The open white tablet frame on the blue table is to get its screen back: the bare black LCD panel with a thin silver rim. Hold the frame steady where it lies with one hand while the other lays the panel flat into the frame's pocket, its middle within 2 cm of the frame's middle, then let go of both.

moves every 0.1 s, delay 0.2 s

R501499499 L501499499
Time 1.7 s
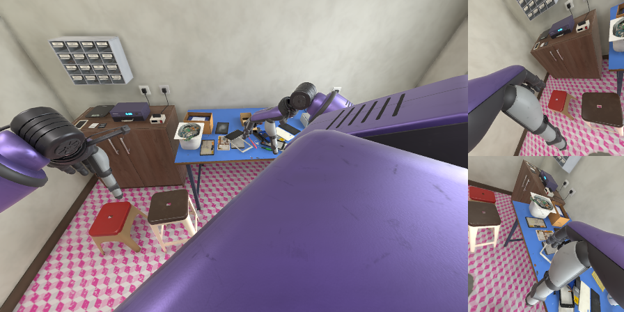C542 R537642436501600500426500568168t526481716i537682718m507683719r478684713l451681680e660604349 L378626359500600500574500433168t526519716i537318718m507317719r478316713l451319680e343576232

hold
Ri501500500m501500500r500482502l500496502
R501499499i503500500m502500500r501428488l503461511
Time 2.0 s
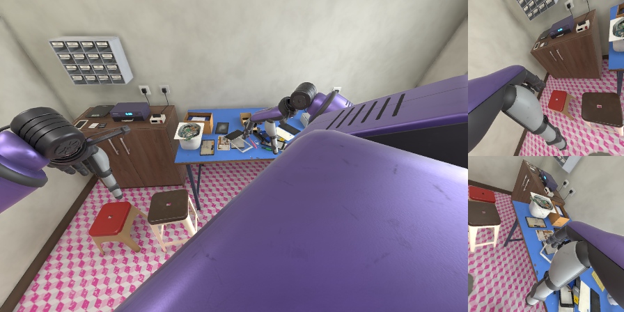C542 R537642436500600500426500568168t526482716i537682718m507683719r478684713l451681680e660604349 L378626359500600500574500433168t526519716i537318718m507317719r478316713l451319680e343576232

Ri504500500m503500500r503397448l510407492
Rm503500500r504412407l513394444
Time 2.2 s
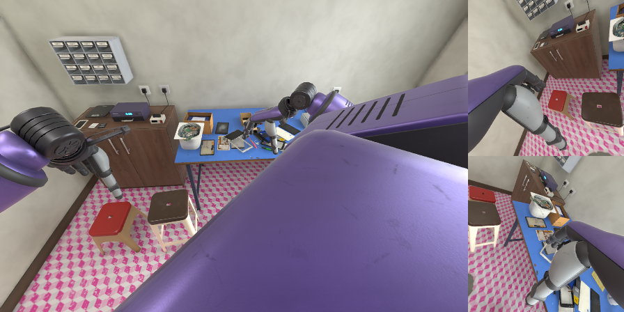C542 R537642436501600500426500568168t526482716i537682718m507683719r478673714l451677682e660604349 L378626359500600500574500433168t526519716i537318718m507317719r478316713l451319680e343576232

Rr504460419l509432421
Rl503481437
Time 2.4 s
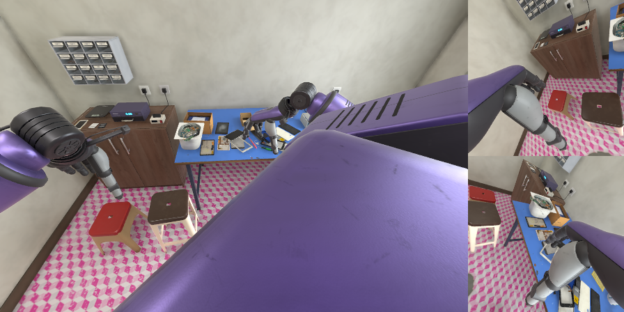C542 R537642436501600500426501568168t526482716i540682718m509683719r479591681l457609685e660604349 L378626359500600500574500433168t526519716i537318718m507317719r478316713l451319680e343576232

Rl500500476
Rr500500497l500503492
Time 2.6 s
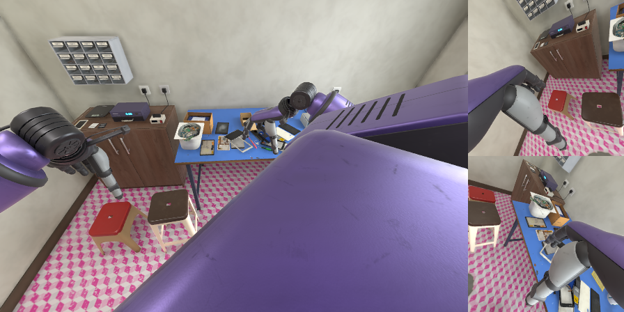C542 R537642436501600500426500568168t526481716i541682718m511683719r482570622l463565622e660604349 L378626359500600500574500433168t526519716i537318718m507317719r478316713l451319680e343576232

Rr500500498l501502495 Lt512493502i501494498m500498500
Rl501501495 Lt564454501i503474488m500484498r499493498l499499499
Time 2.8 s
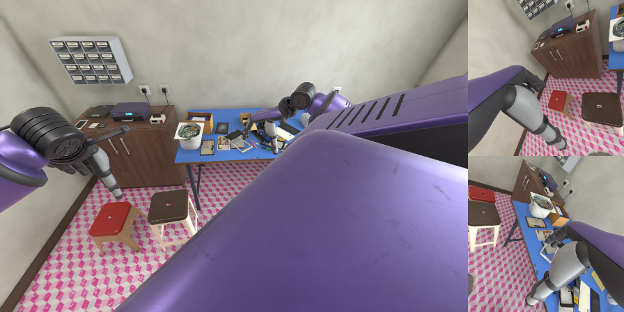C542 R537642436501600500426500568168t526481716i541682718m511683719r482570617l462567609e660604349 L378626359500600500574500433168t526519716i537318718m507317719r478316713l451319680e343576232

Lt600402477i507449470m500460492r498479493l495492495
Lt588358441i508442458m500440479r494449474l489482488
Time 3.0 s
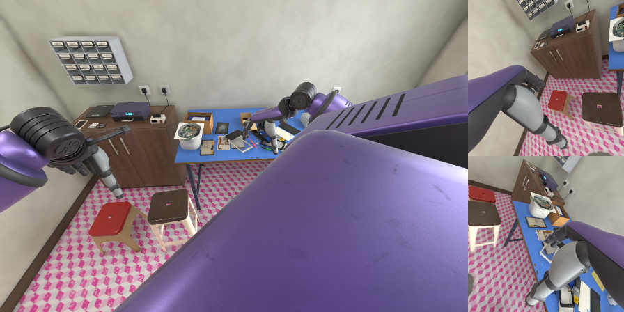C542 R537642436501600500426500568168t526481716i541682718m511683719r483570616l463569606e660604349 L378626359500600500574500433168t534514718i537315717m507316719r478316713l451319680e343576232

Lt518350418i506460467m501437465r493449471l482468473
Lt469393435i503482482m501465476r494458469l484472474
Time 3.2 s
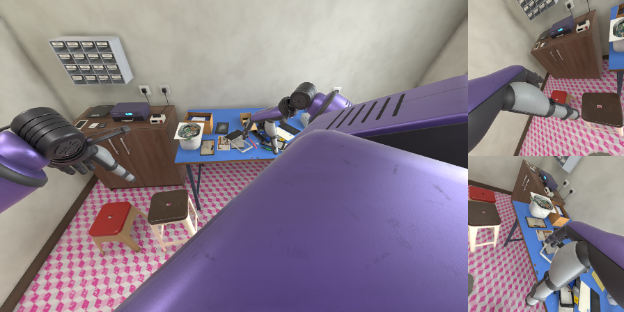C542 R537642436501600500426500568168t526481716i541682718m511683719r483570616l463568604e660604349 L378626359500600500574500433127t630426695i543271692m507276711r476291704l447314677e343576232

Li502491490m501482484r497480482
Lt483485492m500491491r498489489l496493491
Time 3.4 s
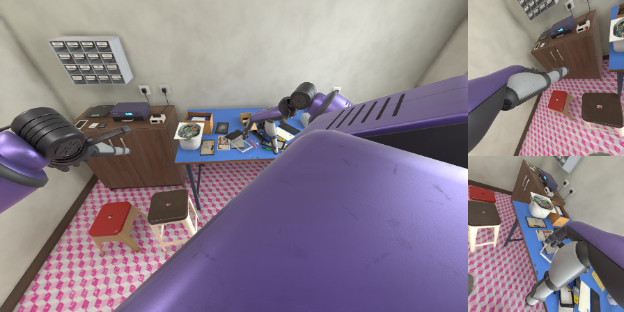C542 R537642436500600500426500568168t526481716i541682718m511683719r483570616l463568604e660604349 L378626359500600500574500433072t630351649i545259682m507245692r472262686l438298665e343576232

Lt493496499i501493492l498496495
Li501494493l499496495
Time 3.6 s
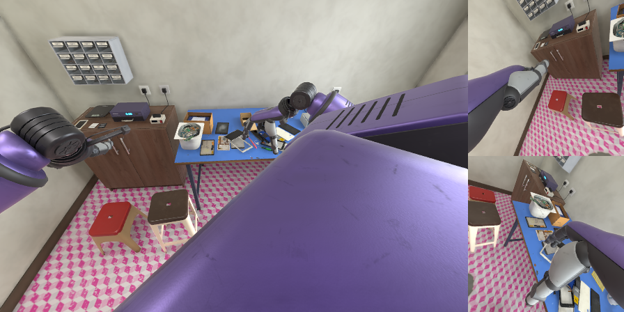C542 R537642436500600500426500568168t526481716i541682718m511683719r483570616l463568604e660604349 L378626359500600500574500433048t601321631i546256679m508238685r470250674l432288654e343576232

L500500499t497499500i501494493l499496495e503508502
L500502499t500499498i501495494l499496495e504516502
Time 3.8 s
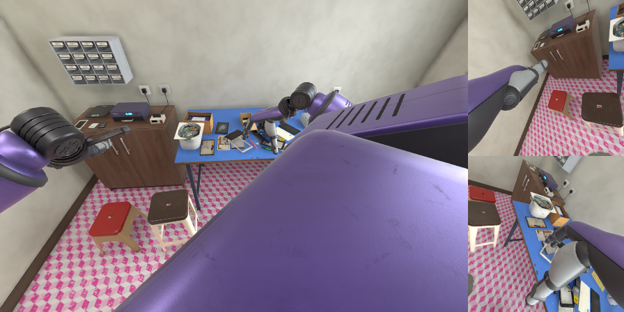C542 R537642436500600500426500568168t526481716i541682718m511683719r483570616l463568604e660604349 L378626359500600500574500433050t600320632i546254677m508232679r469246671l431289654e343576232

L501505499t500499499i500495494l499495494e505520502
R501498499e496496516 L502507499i500495494e505521502
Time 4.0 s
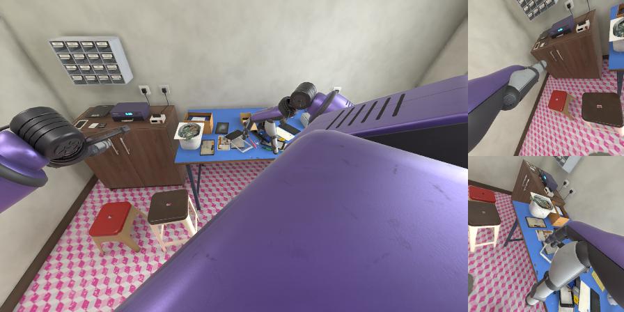C542 R537641436500600500426500568168t526481716i541682718m511683719r483570616l463568604e660604349 L378626359500600500574500433051t598319631i547252674m508232679r469246671l431287652e343578232

Re496497516 L502507499l499497496e505521503
Re495499517 L501509499t502501500i501496494l500500499e504522503
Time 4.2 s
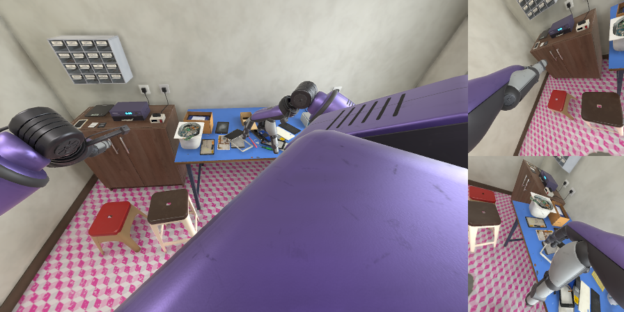C542 R537640436500600500426500568168t526481716i541682718m511683719r483570616l463568604e660604349 L378626359500600500574500433051t598318630i547250672m508232679r469246671l430283648e344579232

R500499500e495499518 L501511500t502501500e504523503
Re495499519 L501512500t500500499l500502502e505524503
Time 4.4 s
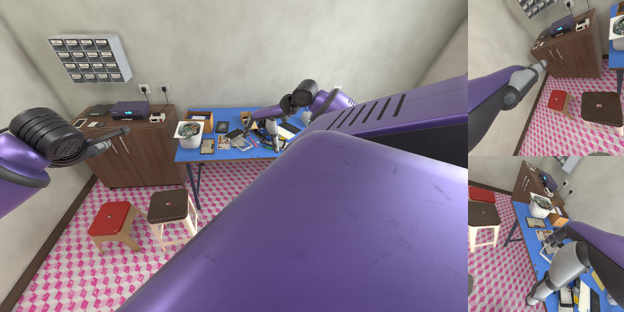C542 R538638436500600500426500568168t526481716i541682718m511683719r483570616l463568604e660603350 L378626358500600500574500433053t598318630i547247668m508232679r469246671l430282646e345583232

Re495500519 L502513499t498499500i500497496l500502503e504526503
Re495501519 L502514499i500497496e504527503
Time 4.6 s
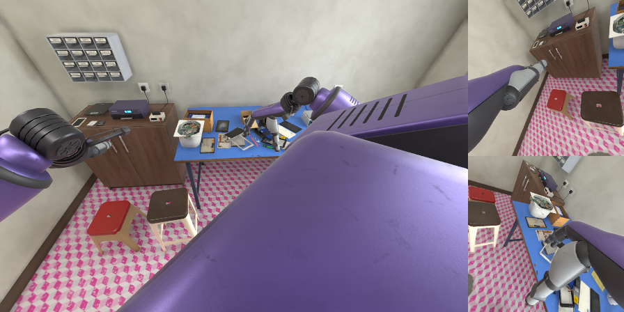C542 R538636435500600500426500568168t526481716i541682718m511683719r483570616l463568604e661602350 L379627358500600500574500433052t599319630i547250671m508232679r469246671l430283646e346583232

Re495502519 L501516499e504528504
Re495502520 L500516499t501500500i500497496e503529504
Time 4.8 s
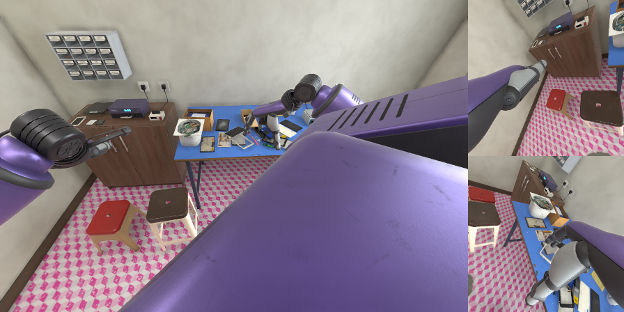C542 R538633435500600500426500568168t526481716i541682718m511683719r483570616l463568604e661601350 L380627358500600500574500433051t598318630i547250671m508232679r469246671l430284648e347585232

Re495502521 L501518499t499500500e503531504
Re495503520 L501519499t498499500e504531504
